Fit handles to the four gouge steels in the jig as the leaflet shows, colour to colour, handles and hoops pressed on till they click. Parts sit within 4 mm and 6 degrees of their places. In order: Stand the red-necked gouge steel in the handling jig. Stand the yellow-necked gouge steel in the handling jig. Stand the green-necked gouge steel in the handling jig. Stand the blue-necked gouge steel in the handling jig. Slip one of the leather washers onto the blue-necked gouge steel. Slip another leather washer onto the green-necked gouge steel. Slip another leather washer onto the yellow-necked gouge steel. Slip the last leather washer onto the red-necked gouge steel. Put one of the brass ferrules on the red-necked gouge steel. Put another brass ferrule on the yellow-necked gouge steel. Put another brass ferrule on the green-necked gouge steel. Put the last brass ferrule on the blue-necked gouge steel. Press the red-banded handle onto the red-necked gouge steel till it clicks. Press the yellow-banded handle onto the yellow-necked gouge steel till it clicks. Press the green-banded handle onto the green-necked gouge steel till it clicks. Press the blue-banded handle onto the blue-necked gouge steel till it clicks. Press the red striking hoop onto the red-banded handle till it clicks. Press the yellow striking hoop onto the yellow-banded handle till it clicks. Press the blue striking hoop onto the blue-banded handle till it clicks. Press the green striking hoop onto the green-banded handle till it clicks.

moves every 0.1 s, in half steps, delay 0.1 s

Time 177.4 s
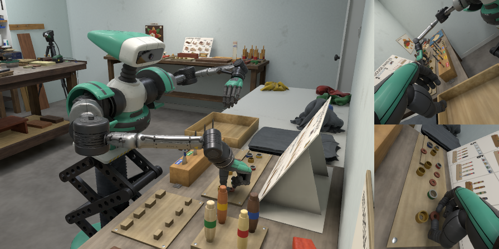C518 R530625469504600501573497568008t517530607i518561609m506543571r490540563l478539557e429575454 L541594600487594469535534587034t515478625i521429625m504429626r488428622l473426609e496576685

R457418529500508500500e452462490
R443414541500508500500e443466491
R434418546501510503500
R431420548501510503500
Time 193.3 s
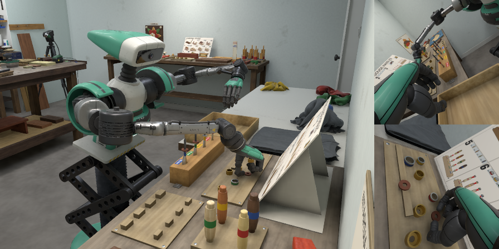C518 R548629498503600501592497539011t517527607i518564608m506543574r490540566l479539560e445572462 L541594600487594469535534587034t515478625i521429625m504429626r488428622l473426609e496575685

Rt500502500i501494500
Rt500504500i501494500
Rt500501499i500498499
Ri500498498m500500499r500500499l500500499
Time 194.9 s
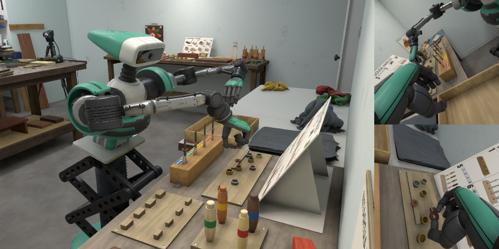C518 R534603511504600500592496539007t518529607i518561609m506543571r491540563l479539557e436560460 L541594600487594469535534587034t515478625i521429625m504429626r488428622l473426609e496576685

R429428563e475460502
R428436565e475464502
R426448566e475468502
R436468557499500502500
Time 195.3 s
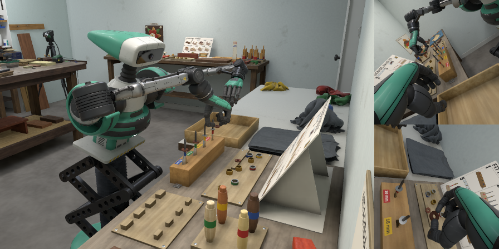C518 R519590524503600500592497539007t518529607i518561609m506543571r491540563l479539557e431552460 L541594600487594469535534587034t515478625i521429625m504429626r488428622l473426609e496575685

R454498541
R475512522501500503500
R490510509
hold
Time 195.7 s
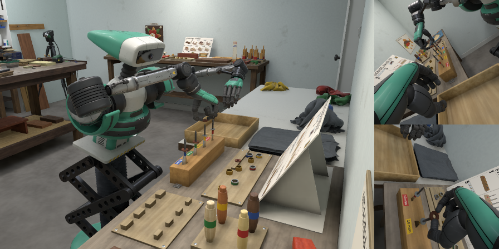C518 R512590530502600500592499539007t518529607i518561609m506543571r491540563l479539557e429551460 L541594600487594469535534587034t515478625i521429625m504429626r488428622l473426609e496576685

hold
hold
R501506498
R502514494
R502524496
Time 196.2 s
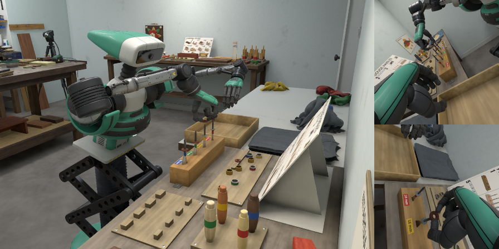C518 R513592530501600500592499539007t518529607i518561609m506543571r491540563l479539557e429552460 L541594600487594469535534587034t515478625i521429625m504429626r488428622l473426609e496575685

R501532498
R500540500
R500544500e500510496
R499536502e501506498
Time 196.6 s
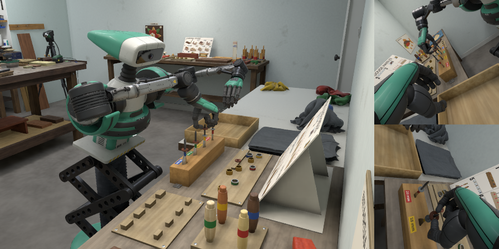C518 R513600529501600500592499539007t518529607i518561609m506543571r491540563l479539557e430554459 L541594600487594469535534587034t515478625i521429625m504429626r488428622l473426609e496576685

R497524501e501506498
R498512499e500502500
hold
hold
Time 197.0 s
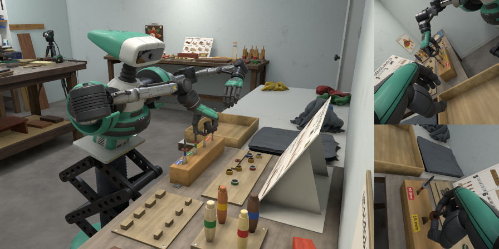C518 R513604529501600500592499539007t518529607i518561609m506543571r491540563l479539557e430555459 L541594600487594469535534587034t515478625i521429625m504429626r488428622l473426609e496576685

hold
Rt500500499
Rt500500499i500499500
Rt500499500i500501500
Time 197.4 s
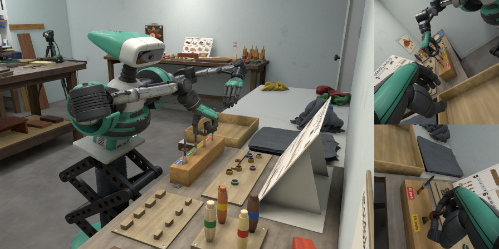C518 R513603529501600500592499539008t518529607i518560609m506543571r491540563l479539557e430555459 L541594600487594469535534587034t515478625i521429625m504429626r488428622l473426609e496576685

Rt500499500i500502500
Rt500498501i500503500
Rt499494500i499509499m500500502r500500501l500500501
Rt499492501i499510499r500500502l500500502
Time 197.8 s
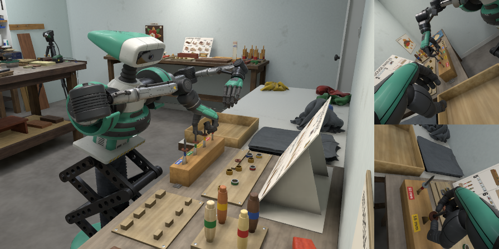C518 R513603529501600500592499539013t518526607i518565609m506543571r491540563l479539557e430555459 L541594600487594469535534587034t515478625i521429625m504429626r488428622l473426609e496576685

Rt499496500i499507499m500500502
Rt500499499m500501502r499500502l500500502
Rt500501499i499500499
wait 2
R500494500
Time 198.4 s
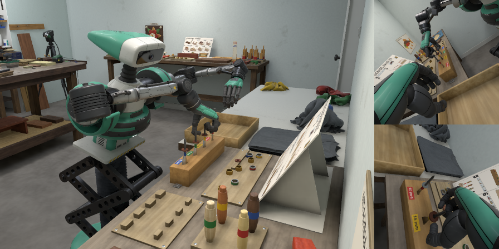C518 R513603529501600500592499539021t517522607i517571608m506544574r490540566l479539560e430555459 L541594600487594469535534587034t515478625i521429625m504429626r488428622l473426609e496576685

R500468500
R500440500
R500428500
R500434500
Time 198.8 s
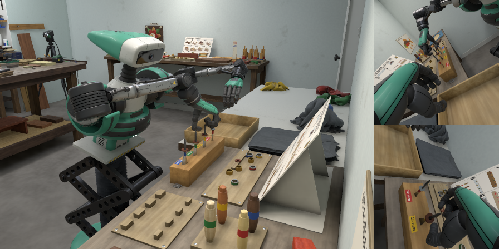C518 R513595529501600500592499539020t517522607i517571607m506544574r490540566l479539560e429552460 L541594600487594469535534587034t515478625i521429625m504429626r488428622l473426609e496576685

R500458500
hold
R500498500
hold
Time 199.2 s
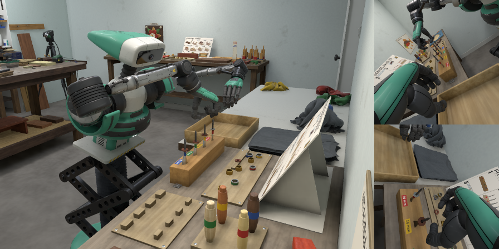C518 R513588530501600500592499539020t517522607i517571607m506544574r490540566l479539560e429551460 L541594600487594469535534587034t515478625i521429625m504429626r488428622l473426609e496576685

hold
Rt500498504i500504506m500499504
Rt501490513i501514515m499505523
Rt500477516i504526516m498528543
Rt499471511i506527509m497552543
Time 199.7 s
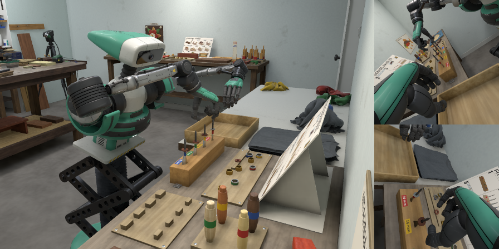C518 R513588530501600500592499539043t518511620i518588623m505550601r490540566l479539560e429551460 L541594600487594469535534587034t515478625i521429625m504429626r488428622l473426609e496576685

Rt500478504i505515502m500553525
Rt499489500i504506499m503536506
Rt498496499i502502499
hold
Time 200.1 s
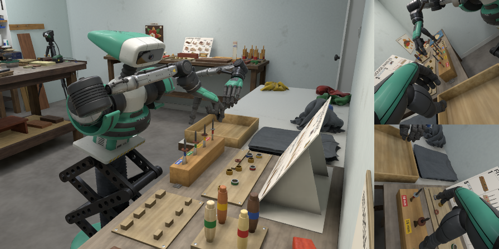C518 R513588530501600500592499539096t516489623i524604624m506605625r490540566l479539560e429551460 L541594600487594469535534587034t515478625i521429625m504429626r488428622l473426609e496576685

R500498500t499502501i500494501m501497500
R503490499t500508501i500488501m500490500
R507480499500504500500t500514501i500485501m500487500
R519480495500510500500i500487500m500488500e507482509
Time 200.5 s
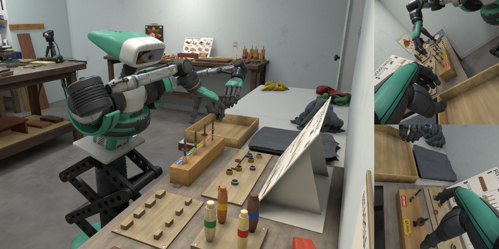C518 R513586529501600500592499538084t515495624i524593625m506596625r490540566l479539560e430550461 L541594600487594469535534587034t515478625i521429625m504429626r488428622l473426609e496576685

R532488492500516500500t500508500i500488500m500488500
R544504489500524500500i500488500m500488500
R552520486500532500500t500503498i500488500m500488500
R555530485500538500500t500508500i500488500m500488500
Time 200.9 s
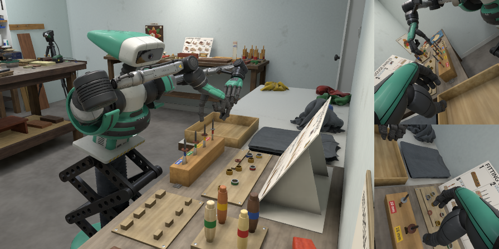C518 R522586527501600501598499522060t515504624i524577625m506581625r490540566l479539560e435547464 L541594600487594469535534587034t515478625i521429625m504429626r488428622l473426609e496575685

R554538486500538500500t500512500i500495500m500488500
R551544487498538499500t500512500i500495500m500495500e540490528
R547548488498540499500t500511500i500497500m500495500e539490530
R544550489499540497500t500511500e540498528
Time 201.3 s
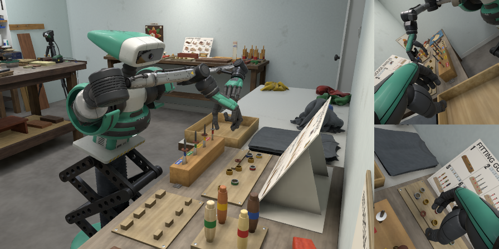C518 R533595524500600500600500494037t515518624i524569625m506570625r490540566l479539560e443545470 L541594600487594469535534587034t515478625i521429625m504429626r488428622l473426609e496576685

R540554489499540497500t500508499i499495499m500494499r500500499l500500499e544504530
R534558491498538499500t500501500i500499500m500499500r500500501l501500500e542506529
R527558494498536499500t500502500i500499500m500499500e538508528
R519552495501530498500t501514497i500495499m500495498r500500499l500500499e532510522
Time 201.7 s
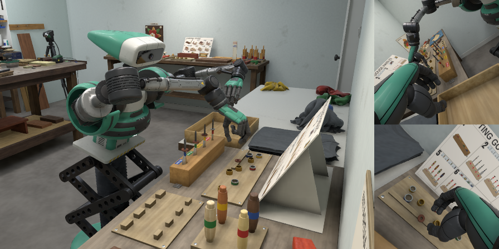C518 R541608522500600500594500466027t515524624i523567625m506567625r490540566l479539559e452547476 L541594600487594469535533587034t515478625i521429625m504429626r488428622l473426609e496576685

R512546497500524500500t500501500i500501500m500501500r501500500l499500500
R505536498498514499500l500500501
R502528501r500500501l501500501
R500512500500502500500
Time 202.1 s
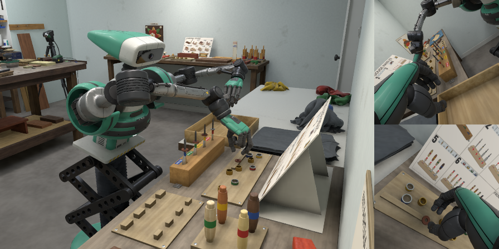C518 R543616522501600500589499455026t515526624i523567625m506567625r491540566l479539560e456549478 L541594600487594469535534587034t515478625i521429625m504429626r488428622l473426609e496575685

hold
hold
R500518500
R500536500
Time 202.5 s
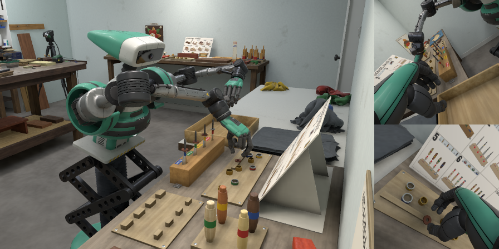C518 R543618522500600500589500455027t515526624i523567625m506568625r490540566l479539560e457550478 L541594600487594469535534587034t515478625i521429625m504429626r488428622l473426609e496575685

R498538499
R500526500
R499514502
hold
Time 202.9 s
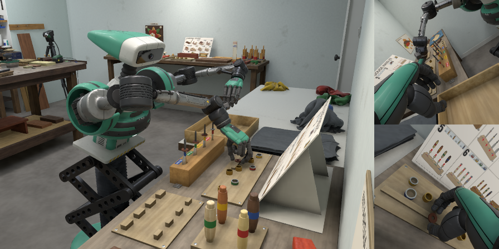C518 R543624522500600500589500455027t515526624i523567625m506568625r490540566l479539560e458553478 L541594600487594469535534587034t515478625i521429625m504429626r488428622l473426609e496575685

hold
R498500499
Rt500503500i500498500m500498500
Rt500505500i500496500m500496500
R499498497t500505500i500496500m500496500
Rt500504500i500496500m500496500
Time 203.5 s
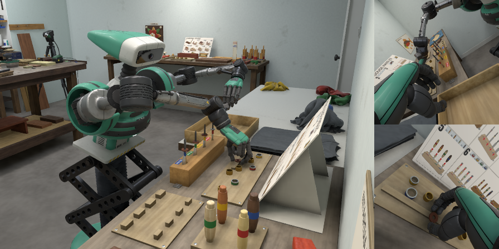C518 R543624522500600500589500455021t515529624i523565625m506565625r490540566l479539560e458553478 L541594600487594469535534587034t515478625i521429625m504429626r488428622l473426609e496575685

Rt500504500i500496500m500496500
Rt500499500i500501500m500496500
Rt500503499i500499500m500500499
Rt500506498i500498499m500500499r500500498l500500498
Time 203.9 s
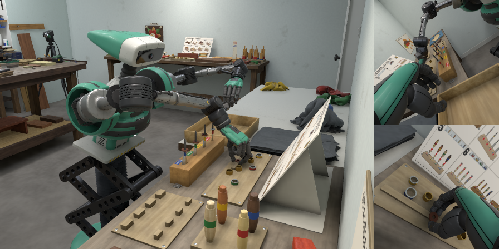C518 R543624522500600500589500455018t515529625i524563625m506562625r490540566l479539560e458553478 L541594600487594469535534587034t515478625i521429625m504429626r488428622l473426609e496575685

R500498500r500500497
R499488502t500505499m500498500r500500497l500500497e497488503
R498472504r500500497
R492450509501498498500r500501498l500501498
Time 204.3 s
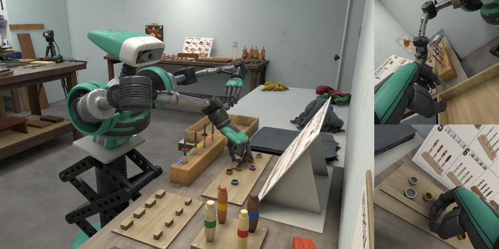C518 R543621522501600500589500455017t515531624i524563625m506563625r490540563l479539557e457551478 L541594600487594469535534587034t515478625i521429625m504429626r488428622l473426609e496575685

R484432517500494500500t501504499r500501498l500501498
R476416529500492500500e477460503
R467408540500490500500
R459408550500490500500
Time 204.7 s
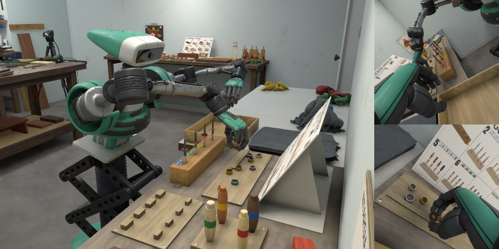C518 R539607526501600500591499459017t515531624i524563625m506563625r490541561l478540555e453544478 L541594600487594469535534587034t515478625i521429625m504429626r488428622l473426609e496576685

R457408553500490500500
R453416558499488502500e482460516
R450424561499488502500e483460519
R452446560499490502500e488468519
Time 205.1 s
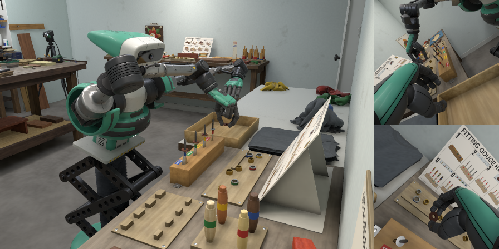C518 R529589538501600500594499467017t515531624i524563625m506563625r490541561l479540555e449536481 L541594600487594469535534587034t515478625i521429625m504429626r488428622l473426609e496575685

R457474553502492501500
R471508536
R484528517500498500500
R493526506
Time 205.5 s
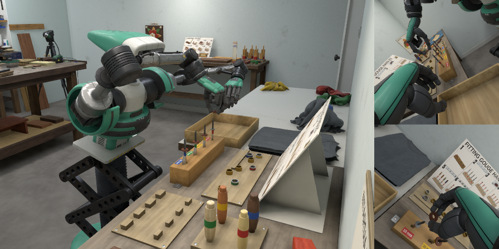C518 R521586548501600500596499471017t515531624i524563625m506563625r490541561l479540555e449534483 L541594600487594469535534587034t515478625i521429625m504429626r488428622l473426609e496576685

hold
hold
hold
R497506501497500501500
R497516503496500500500
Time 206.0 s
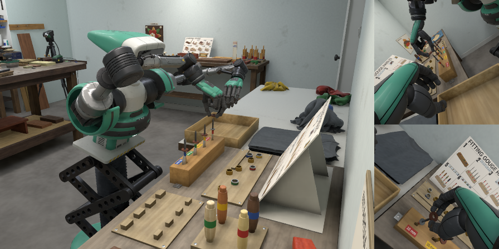C518 R521588548501600500596499471017t515531624i524563625m506563625r490541561l479540555e449534483 L541594600487594469535534587034t515478625i521429625m504429626r488428622l473426609e496576685

R497526503496500498500
R499532502
R499540502e508506501
R498544499m500497499
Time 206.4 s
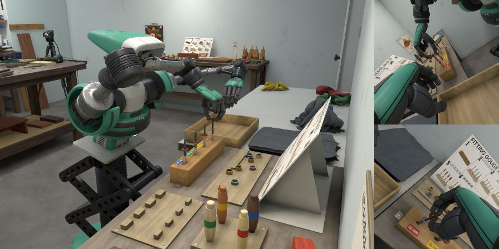C518 R520594549501600498596498471017t515531624i524563625m506563625r490541561l479540555e451535484 L541594600487594469535534587034t515478625i521429625m504429626r488428622l473426609e496575685

R498536499
R498526499
R499512502
hold
